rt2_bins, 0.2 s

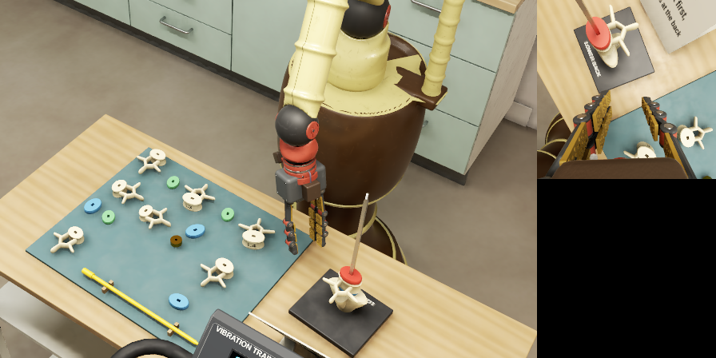R 534 186 141, 9 22 -97, 91 -41 -1, 47. Base. Camera 1500 678 1417, -60 -37 -72, -57 82 5

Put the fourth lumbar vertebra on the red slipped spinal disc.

0 128 121 126 125 129 99 129 128 128 128
